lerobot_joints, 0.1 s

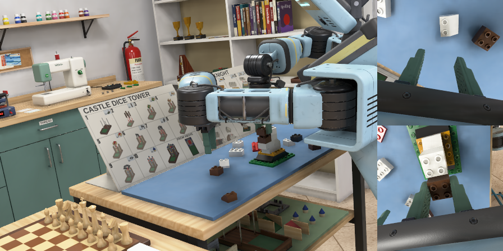R joints 138 6 -97 98 -74 83 1, 427 45 946, 1 -1 -100, -100 1 -1, 31. L joints 124 29 -92 85 93 -90 -98, 574 145 897, 0 0 -100, -42 91 0, 48. Torso joints 356. Base. Camera -439 1209 1328, 70 -68 -23, -71 -69 -12
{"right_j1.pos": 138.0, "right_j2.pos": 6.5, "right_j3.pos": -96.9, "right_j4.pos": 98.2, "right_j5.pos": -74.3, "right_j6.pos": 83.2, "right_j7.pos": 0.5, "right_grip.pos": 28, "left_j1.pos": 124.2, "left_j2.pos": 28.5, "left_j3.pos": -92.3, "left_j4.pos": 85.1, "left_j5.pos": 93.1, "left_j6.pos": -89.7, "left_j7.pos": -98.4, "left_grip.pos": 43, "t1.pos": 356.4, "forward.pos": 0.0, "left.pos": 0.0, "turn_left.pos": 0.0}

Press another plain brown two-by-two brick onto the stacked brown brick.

{"right_j1.pos": 137.9, "right_j2.pos": 6.6, "right_j3.pos": -97.1, "right_j4.pos": 98.2, "right_j5.pos": -74.4, "right_j6.pos": 83.1, "right_j7.pos": 0.5, "right_grip.pos": 0, "left_j1.pos": 124.2, "left_j2.pos": 28.5, "left_j3.pos": -92.3, "left_j4.pos": 85.1, "left_j5.pos": 93.1, "left_j6.pos": -89.7, "left_j7.pos": -98.4, "left_grip.pos": 43, "t1.pos": 356.4, "forward.pos": -0.1, "left.pos": 0.1, "turn_left.pos": 0.0}
